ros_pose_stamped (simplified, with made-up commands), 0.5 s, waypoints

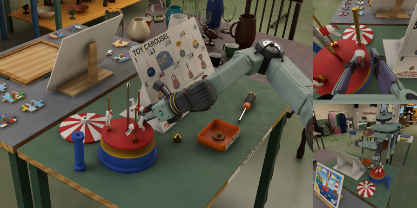R 729 223 107, 78 12 -61, 15 -99 0, 28. Base. Camera -20 1034 835, 55 -65 -52, -74 -67 4
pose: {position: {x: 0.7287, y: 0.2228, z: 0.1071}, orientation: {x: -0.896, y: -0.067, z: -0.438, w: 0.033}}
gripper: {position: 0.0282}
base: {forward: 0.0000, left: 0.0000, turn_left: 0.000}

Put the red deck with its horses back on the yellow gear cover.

pose: {position: {x: 0.7282, y: 0.2227, z: 0.0979}, orientation: {x: -0.896, y: -0.067, z: -0.437, w: 0.033}}
gripper: {position: 0.0454}
base: {forward: 0.0000, left: 0.0001, turn_left: 0.000}
